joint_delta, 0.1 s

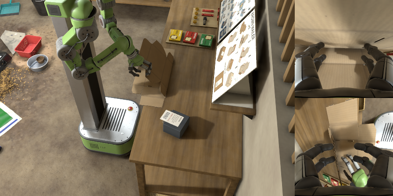R joints -27 -52 53 120 126 124 -16, 346 -112 938, 41 0 -91, -91 7 -40, 45, tips 19 -31 131, 18 31 130, -18 31 131, -18 -31 130. L joints -50 -35 11 115 115 70 134, 395 65 829, 81 0 -58, -1 100 -1, 100, tips 18 59 146, 18 -57 147, -18 -58 147, -18 58 146. Torso joints 723. Base. Camera 701 -1416 2286, -17 63 -76, 98 21 -4

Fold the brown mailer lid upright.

R460502393578512452569499t500501500i500500500m500500500r500502500 L503487531471504499504499t503494501i500494499m500500500r500500500 T495 B500500500
